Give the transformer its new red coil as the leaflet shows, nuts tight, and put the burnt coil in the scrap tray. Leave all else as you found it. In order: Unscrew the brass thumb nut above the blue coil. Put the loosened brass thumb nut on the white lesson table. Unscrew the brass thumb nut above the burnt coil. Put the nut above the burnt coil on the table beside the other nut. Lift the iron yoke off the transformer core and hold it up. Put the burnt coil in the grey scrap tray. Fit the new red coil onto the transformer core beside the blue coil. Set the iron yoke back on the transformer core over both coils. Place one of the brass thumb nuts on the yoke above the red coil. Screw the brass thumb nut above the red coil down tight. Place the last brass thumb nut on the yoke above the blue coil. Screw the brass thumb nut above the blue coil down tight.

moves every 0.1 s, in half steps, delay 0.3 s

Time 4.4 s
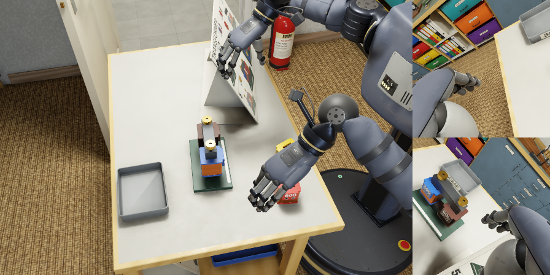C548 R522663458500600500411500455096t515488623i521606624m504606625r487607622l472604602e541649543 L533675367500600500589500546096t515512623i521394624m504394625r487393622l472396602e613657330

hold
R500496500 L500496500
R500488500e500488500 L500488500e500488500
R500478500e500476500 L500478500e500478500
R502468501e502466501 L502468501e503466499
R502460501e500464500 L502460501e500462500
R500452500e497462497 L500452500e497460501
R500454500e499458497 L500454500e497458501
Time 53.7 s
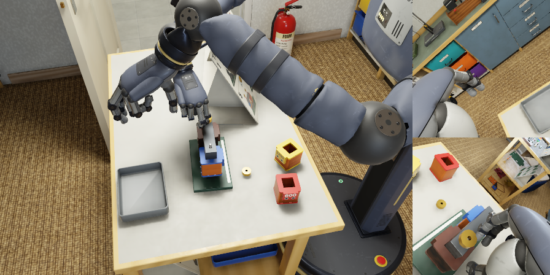C548 R489684432500600500542500409030t515524625i523570626m506569625r490540566l478539560e529627511 L469626379500600500599500517080t515501624i524406626m506406625r490460566l479461559e558606344

R502502494i500498499
hold
Ri500499500
hold
R498500504
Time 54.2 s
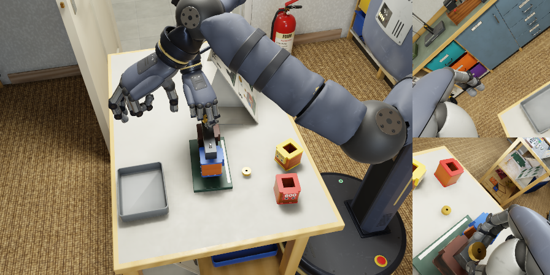C548 R495685432500600500542500409031t515524625i524570626m506569625r490540566l478539560e530627514 L469626379500600500599500517080t515501624i524406626m506406625r490460566l479461559e558606344

R496498508
R508498514
R524500520
R522500528
R510500538
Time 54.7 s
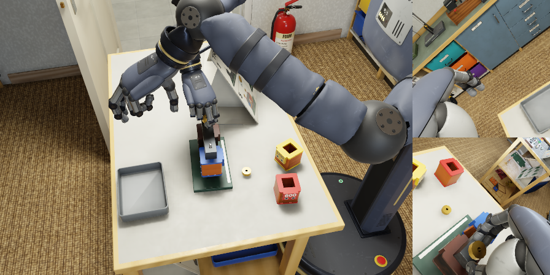C548 R495684433500600500542500409030t515524625i524569626m506569625r490540566l478539560e530627514 L469626379500600500599500517080t515501624i524406626m506406625r490460566l479461559e558606344

R492500538m500496500
R476502532m500494499
R464500514
R456500498m499496499e488490470
R454504486
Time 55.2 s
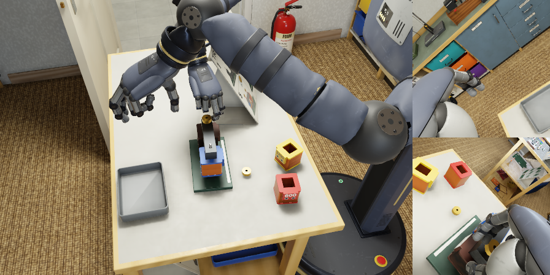C548 R498684441500600500542500409031t515524625i524569626m507572626r490540566l478539560e532628523 L469625379500600500599500517080t515501624i524406626m506406625r490460566l479461559e558606344

R460502478m499501500
R474500472
R490500464i500503500m500502501
R510500464i500505500m501502501
R526500470
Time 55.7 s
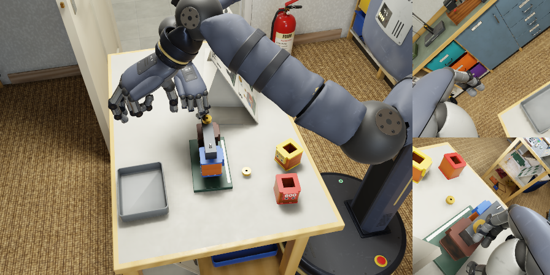C548 R488684440500600500542500409028t515524625i524567625m506567625r490540566l478539560e530627515 L469626379500600500599500517080t515501624i524406626m506406625r490460566l479461559e558606345

R538500484i500505501
R544500502i501504501
R532500508
R516502498i500498500
R506502492i500497500e498494498
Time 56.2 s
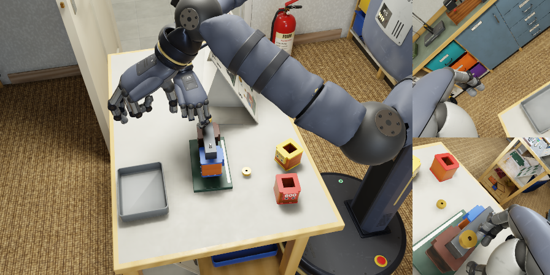C548 R491684432500600500542500409031t515524625i523571625m507569626r490540566l478539560e529627511 L469626379500600500599500517080t515501624i524406626m506406625r490460566l479461559e558606344

hold
hold
Rt500502500i500497500m500497500
Rt500505500i500493500m500494500
R500500500m500494500
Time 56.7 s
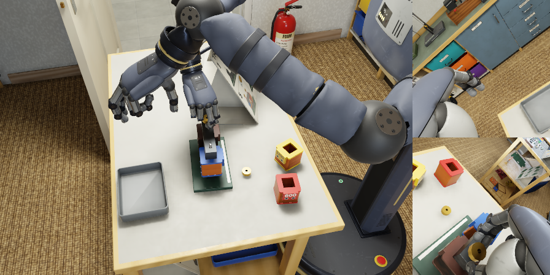C548 R495685432500600500542500409031t515524625i524570626m507569626r490540566l478539560e530627514 L469625379500600500599500517080t515501624i524406626m506406625r490460566l479461559e558606344

Rt499505500i500495500m500495500
Rt500503499i500497499m500498499
Rt500509497i499495498m499496498r500500498l501500498
R500500502500498500500t501514496i499493498m499494497r500500497
R500500502500468500500t501515496i499493498l501500497
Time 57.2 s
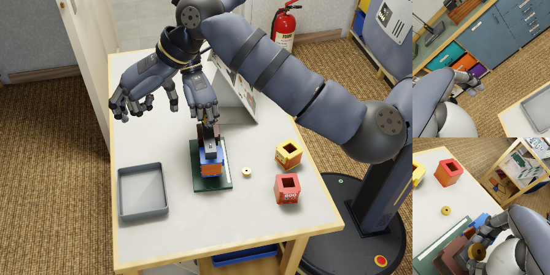C548 R495685432500600500542500409022t515527625i524564626m507564626r490540566l478539560e530627514 L469626379500600500599500517080t515501624i524406626m506406625r490460566l479461559e558606344

R500500500500424500500i499492497m500493497r500500497
R500492498500422500500r500500497l500500498
R500482498500452500500t502513496l500500498
R500478500502472500500r499500497l500500498
R500478502502478500500
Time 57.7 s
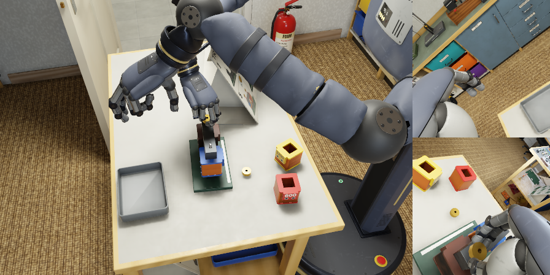C548 R495685432500600500558500418019t515530624i524564626m506564625r491540563l479539557e529627505 L469625380500600500599500517080t515501624i524406626m506406625r490460566l479461559e558606344

R502484502500486500500t502514496m500494498r500501497l500501498
R502494500500494500500
hold
Rr499501498l500501498
R500498500
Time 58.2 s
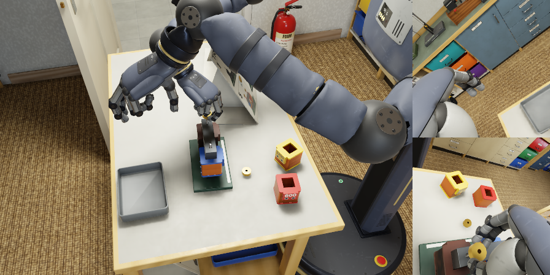C548 R495680432500600500585500448019t515529624i524563625m506563625r490540559l479540554e528623495 L469625379500600500599500517080t515501624i524406626m506406625r490460566l479461559e558606344

R514498500500510500500
R532500498500522500500r500502499e499506558
R554504498500536500500
R574504497500550500500
R582520497500562500500
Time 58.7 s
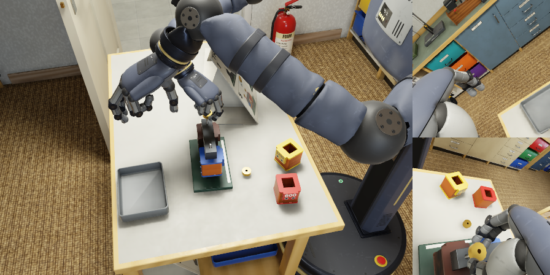C548 R496680432500600500584500446019t515529624i524563625m506563625r490542556l478541551e528623497 L469626379500600500599500517080t515501624i524406626m506406625r490460566l479461559e558606344

R580548497500574500500
R570574497498578500500
R554590496498576500500e532532556
R542596498498570500500
R536592498498564500500
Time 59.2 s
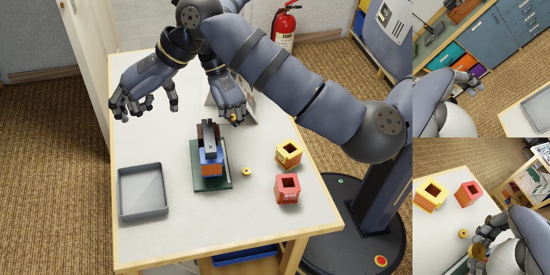C548 R515686431499600502547502412019t515529624i524563625m507563625r490543556l478541551e532629522 L469625379500600500599500517080t515501624i524406626m506406625r490460566l479461559e558606345

R528580496498548502500
R516566496498526502500
R506552498
R500538500
R500526502t501507498i499496499m500497499
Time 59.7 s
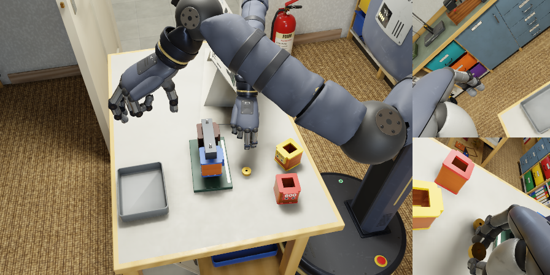C548 R526709431500600501488501401019t516529624i524563625m507563625r490543556l478541551e540641530 L469626379500600500599500517080t515501624i524406626m506406625r490460566l479461559e558606344

R500516500500502500500t500499500i500499500m500499500
R500506500t500499500i500502500m500502500
Rt500498500i500503500m500503500
Rt500497500i500504500m500504500
Rt500492500i500508500m500509500r500499502l500499501
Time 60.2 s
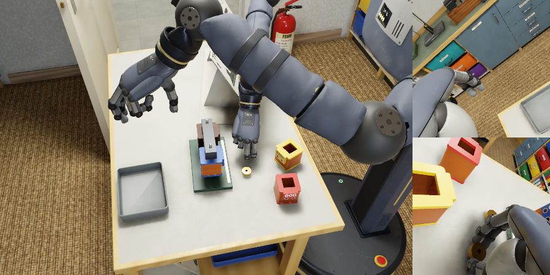C548 R527719430500600500483500401020t516528624i524563625m507563625r490543556l478541551e543646529 L469626379500600500599500517080t515501624i524406626m506406625r490460566l479461559e558606344

Ri500509500m500509500r500496503l500499504
Rr500499505l500499503
Rr500499504l501499505
R500496500r500501505l501500503
R500478500r500499505l500500503
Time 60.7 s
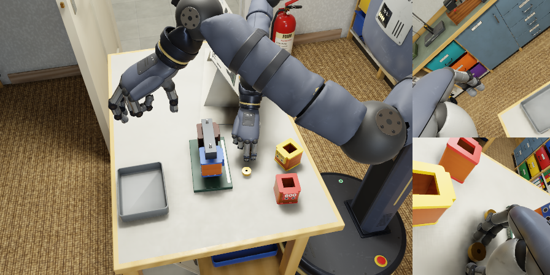C548 R527719430500600500483500401037t515521624i524572625m507572625r490541557l478541553e543646529 L469626379500600500599500517080t515501624i524406626m506406625r490460566l479461559e558606344

R498456500500506500500t500496500i500503500m500504500l500500502
R490434496500522500500r500500502
R482420494500538500500r500500501
R474412492500552500500l501500501
R468408490500564500500
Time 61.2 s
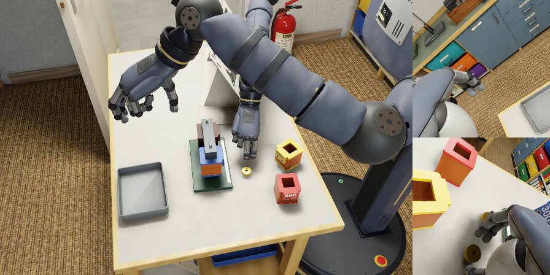C548 R527714430500600500481500402043t515518624i524576625m507576625r490540565l478540558e543645530 L469626379500600500599500517080t515501624i524406626m506406625r490460566l479461559e558606344

R464408488500570500500l501499501e484498466
R458412486500572502500e476494450
R442430479502574502500e475496430
R428450475502574500500e475496414
R426474475500566500500e481496416
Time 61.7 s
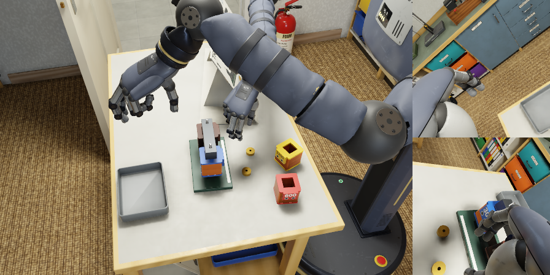C548 R519690428500600500435500424048t515515624i524578625m507579625r490540566l479539559e541645528 L469626379500600500599500517080t515501624i524406626m506406625r490460566l479461559e558606344

R430490477502556500500e487496426
R444498482502542500500e491494440
R464500488500526502500
R482500494500512502500
hold
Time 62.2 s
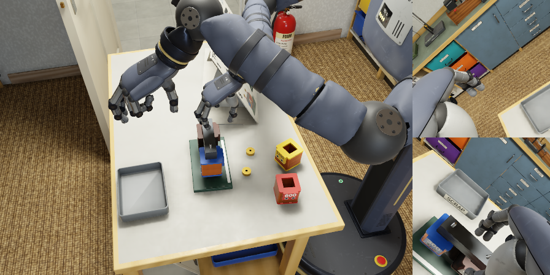C548 R501679422500600500402500478048t515515624i524578625m507579625r490540566l479539560e536643508 L469626379500600500599500517080t515501624i524406626m506406625r490460566l479461559e558606344

hold
R502500500500500500500
hold
hold
hold
hold
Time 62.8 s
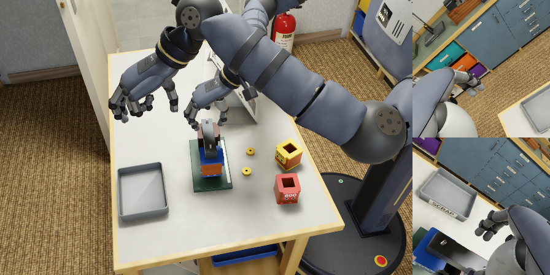C548 R496679421500600500400500490048t515515624i524578625m507579625r490540566l479539560e535643502 L469626379500600500599500517080t515501624i524406626m506406625r490460566l479461559e558606344

R500500498
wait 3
R500518502
R500538504
R500544502
R500540500t500504500i500496500m500496500
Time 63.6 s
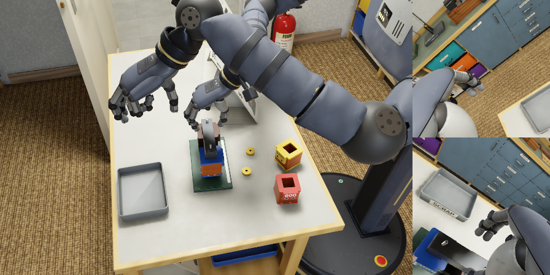C548 R496679420500600500400500490048t515515624i524578625m507579625r490540566l479539560e535643502 L469626379500600500599500517080t515501624i524406626m506406625r490460566l479461559e558606344

R502536500t500512500i500488500m500488500
R502532500i500488500m500488500
R500518500t500511500i499488500m500488500
Rt500510500i499498500m500494500
Rt500503499i499498499m500498499
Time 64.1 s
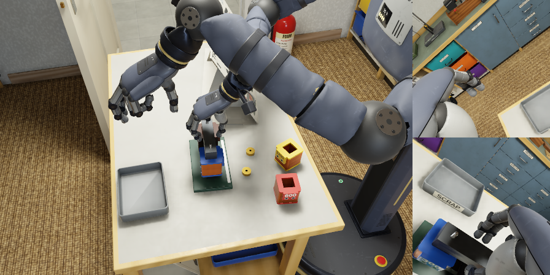C548 R496689421500600500400500490039t515519624i524573625m507574625r490540566l479539560e538647503 L469626379500600500599500517080t515501624i524406626m506406625r490460566l479461559e558606344

Rt501513496i499493498m499494497r500500498l500500498
Rt502522492i499488496m499489494r500500497l500500497
Rt502524492i499487496m499488495r500500497l501500497
R500498502t502525492i498486496m499487495r500500497l501501497
R500482502r500500497
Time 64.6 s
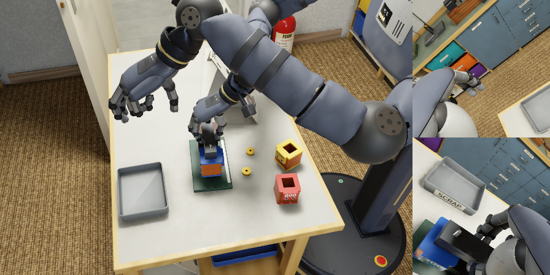C548 R496691421500600500400500490026t515526624i524566625m506567625r490540565l479539559e539648503 L469626379500600500599500517080t515501624i524406626m506406625r490460566l479461559e558606344

R500464500r500500497l500500498
R500450500m500487495r500500497l500500498e486476498
R500444502e484474500
R498444506r500501497l500501498e486478502
R490450514e488480508 L504502504
R472468536e492482528 L510514516
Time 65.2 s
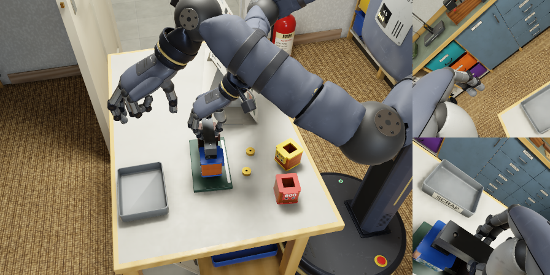C548 R496688421500600500400500490025t515526624i523566625m506566625r490540560l479540555e537646503 L468626379500600500599500517080t515501624i524406626m506406625r490460566l479461559e558606344

R456482556r499501499l500501499e496484544 L518532534500502500500
R443490570e498484554 L526550552
R439492575e500486556 L533560562500502500500e506530502
R439494577r500502499l500501499e504486554 L537566568500504500500e502532504
R439492577e504484550 L539568568
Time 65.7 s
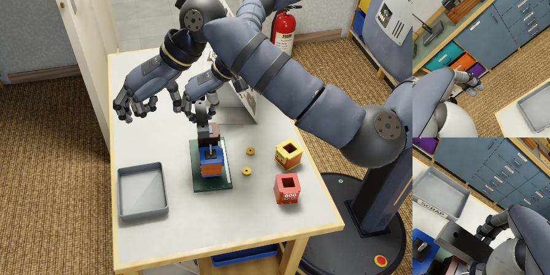C548 R490677428500600500400500490024t515526624i524565625m506566625r490541557l479541552e535641508 L471629383500600500599500517080t515501624i524406626m506406625r490460566l479461559e558608344

R437492577e504484544 L539570568500502500500
R437494577e504484540 L539568568500502500500
R437492577e504482536 L539568568500504500500
R439492575e504484530 L537568568
R441492573e502484524 L537568568500502500500
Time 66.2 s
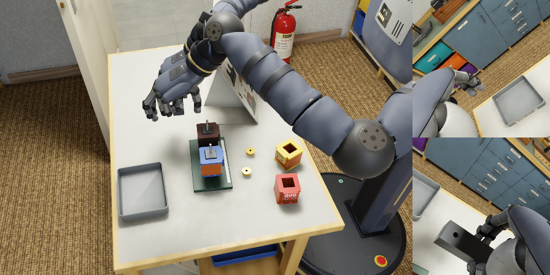C548 R474677447500600500400500490024t515526624i524565625m506566625r490543556l478542551e536637522 L479646399500600500599500515080t515501624i524406626m506406625r490460566l479461559e558618346

R447494570e500484518 L539568568500504500500
R458492556e500488512 L537566566
R472492538e498492506 L535562562502502500500
R488494516e498494502 L530550550
R498494504 L522534534500502500500
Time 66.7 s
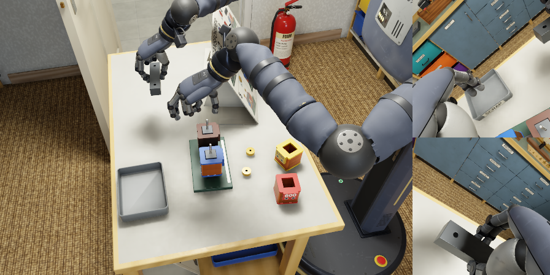C548 R455677469500600500400500490024t515526624i524565625m506566625r490543556l478542551e536633530 L490667420500600500599500511080t515501624i524406626m506406625r490460566l479461559e557628354

L512516516
hold
hold
hold
hold
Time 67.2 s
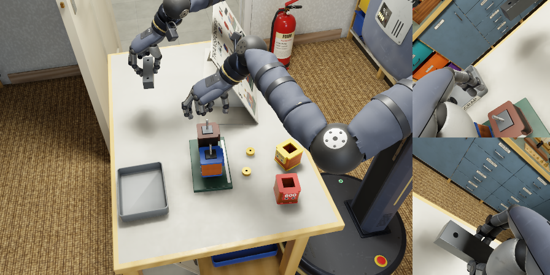C548 R451676475500600500400500490024t515526624i523565625m506566625r490543556l478542551e536632531 L496679432500600500600500510080t515501624i524406626m506406625r490460566l479461559e557635361

R504492500 L504498498
hold
L504498498
R502492498
L502498500
hold
L502510500
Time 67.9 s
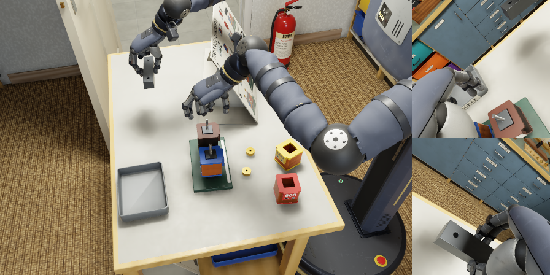C548 R451676474500600500400500490024t515526624i523565625m506566625r490543556l478542551e536632531 L496679432500600500600500510080t515501624i524406626m506406625r490460566l479461559e557635361

L502530500
L502544500
L502544500
L502540500
L502534500
L502534500
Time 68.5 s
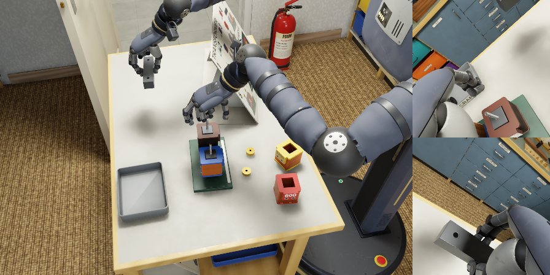C548 R451676474500600500400500490024t515526624i523565625m506566625r490543556l478542551e536632531 L496686432500600500600500510080t515501624i524406626m506406625r490460566l479461559e558638362

L502532500e502508504
L502532500t500490500i500508500m500508500
R502494500 L502530500t500487500i500511500m500512500
L504522500t500487500i500511500m500512500
L502508500t500488500i500511500m500512500
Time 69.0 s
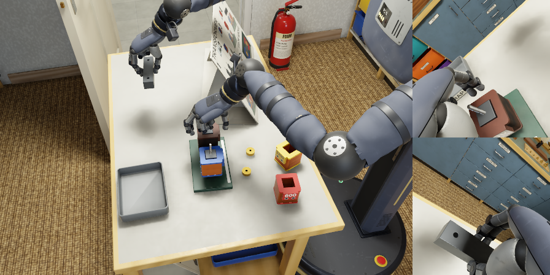C548 R451676474500600500400500490024t515526624i523565625m506566625r490543556l478542551e536632531 L496696432500600500600500510079t515500624i524406626m506406625r490460566l479461559e560642363

Lt500497500i500501500m500501500
Lt501488500i499503500m500504499r500500498l500500498
Lt501479498i499507499m500508498r500500497
Lt502477497i499510499m500510498r500500497l500500497
Lt502477497i499511499m500512498r500500497
L502488500r500500497l501499498
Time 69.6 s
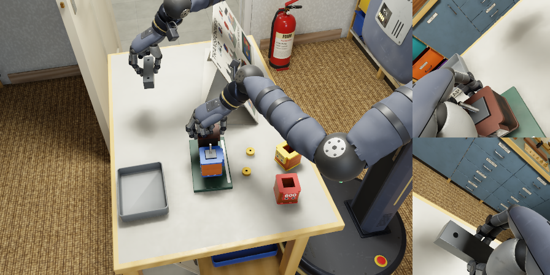C548 R451676474500600500400500490024t515526624i523565625m506566625r490543556l478542551e536632531 L496700432500600500600500510059t515491624i524416626m506416626r490460566l479461559e560644363

L502464500r500500497l501499498
L500440500r500500497l501499498
L502424500
L502420500r500499497l500500498e484466494
L502420500e482462494
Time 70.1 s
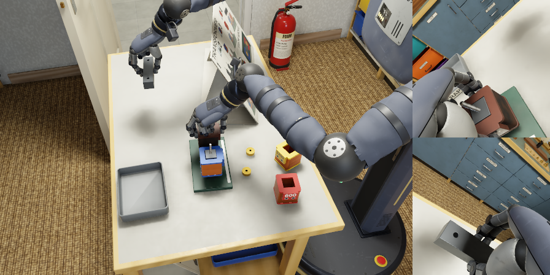C548 R451676474500600500400500490024t515526624i523565625m506566625r490543556l478542551e536632531 L496697432500600500600500510058t515489625i523416625m506417625r490460561l479460555e560643363

L500424496l500500498e484464494
L494426492e486464494
L478442478500504500500t501477497r499499499l500499499
L452470456500508500500
L435496437500512500500
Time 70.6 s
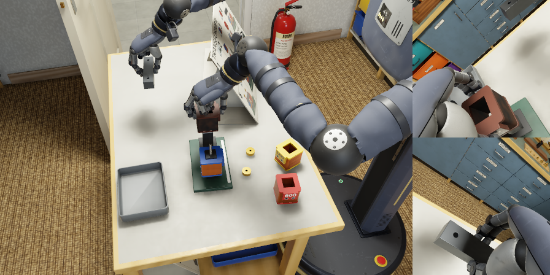C548 R451676474500600500400500490024t515526624i523565625m506566625r490543556l478542551e536632531 L496677432500600500599500510058t516489625i523417625m506417625r490459557l479459552e556635361

L427514429500514500500i500511499r500498499
L427530431500514500500
L431544435500512502500e504500492
L435554439500512502500
L439560441500514502500
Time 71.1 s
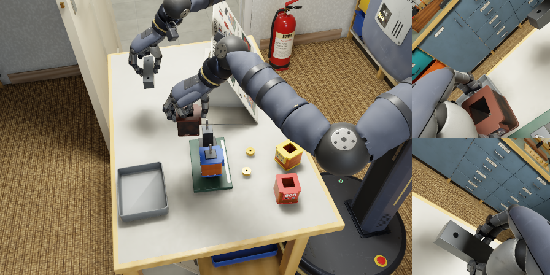C548 R451676474500600500400500490024t515526624i523565625m506566625r490543556l478542551e536632531 L482671419501600500600499502058t516489625i524417625m506417625r490458556l478458551e557629356

L440564445502514502500
L440562445500512502500
L450552454500510502500
L462538466500508502500
L478522480500506504500
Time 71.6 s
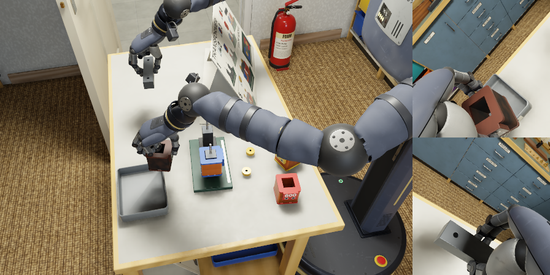C548 R451676474500600500400500490024t515526624i523565625m506566625r490543556l478542551e536632531 L465685404501600500600499490058t515489625i524417625m506417625r490457556l478458551e556631358

L494506494
L502500500
hold
hold
hold
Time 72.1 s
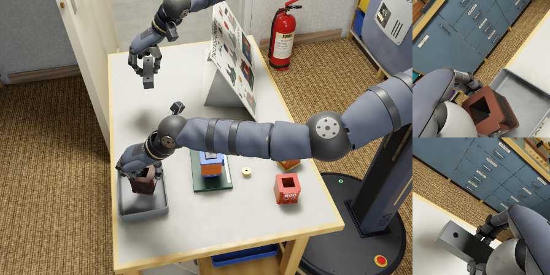C548 R451676474500600500400500490024t515526624i523565625m506566625r490543556l478542551e536632531 L454697394500600500598500482058t515489625i524417625m506417625r490457556l478458551e553633367

hold
L504494500
hold
Rt502526491i499488496
L502496502
hold
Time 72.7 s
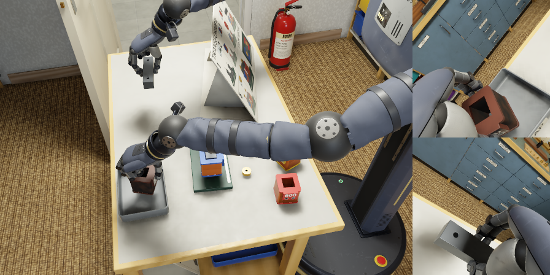C548 R451676474500600500400500490024t515526624i523565625m506566625r490543556l478542551e536632531 L454697394500600500598500482058t515489625i524417625m506417625r490457556l478458551e553633367

L502498502
L504514500
L504532500
L502538498
L502534500
